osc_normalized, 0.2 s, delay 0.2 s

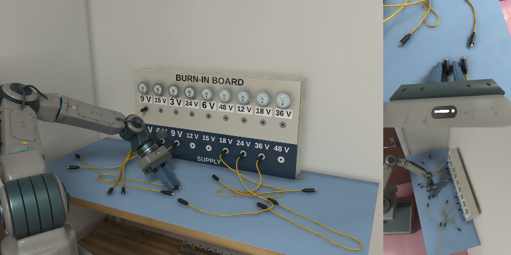R 552 95 16, 16 -63 -76, -97 -25 0, 26. Base. Camera -253 -696 545, 72 63 -29, 66 -75 -2

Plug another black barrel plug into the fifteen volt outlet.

[0.001, 0.003, -0.001, -0.006, -0.003, 0.001, 1.00, 0.000, 0.000, 0.000]
